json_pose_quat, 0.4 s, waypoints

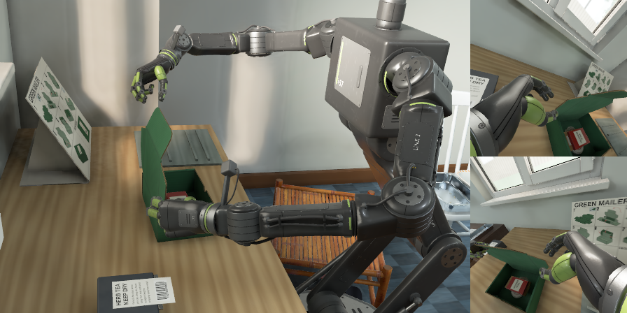R 578 -224 263, -5 77 -63, 100 9 2, 33, tips 15 23 124, 24 70 126, 7 71 125, -10 40 66, -21 39 60. L 578 197 166, 8 -93 -36, -100 -9 0, 28, tips 15 -25 125, 24 -68 125, 6 -69 126, -10 -40 66, -21 -39 60. Base. Camera 699 1161 739, -24 -87 -42, -97 23 7
{"right": {"position": [0.578, -0.224, 0.263], "rotation": [0.309, -0.606, -0.669, -0.299], "gripper": 0.033, "thumb": [0.015, 0.023, 0.124], "index": [0.024, 0.070, 0.126], "middle": [0.007, 0.071, 0.125], "ring": [-0.010, 0.040, 0.066], "little": [-0.021, 0.039, 0.060]}, "left": {"position": [0.578, 0.197, 0.166], "rotation": [0.383, 0.607, -0.556, 0.419], "gripper": 0.028, "thumb": [0.015, -0.025, 0.125], "index": [0.024, -0.068, 0.125], "middle": [0.006, -0.069, 0.126], "ring": [-0.010, -0.040, 0.066], "little": [-0.021, -0.039, 0.060]}, "base": [0.000, 0.000, 0.000]}

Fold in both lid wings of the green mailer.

{"right": {"position": [0.593, -0.237, 0.210], "rotation": [0.394, -0.572, -0.624, -0.359], "thumb": [0.015, 0.022, 0.124]}, "left": {"position": [0.578, 0.196, 0.166], "gripper": 0.029, "index": [0.024, -0.069, 0.126]}}
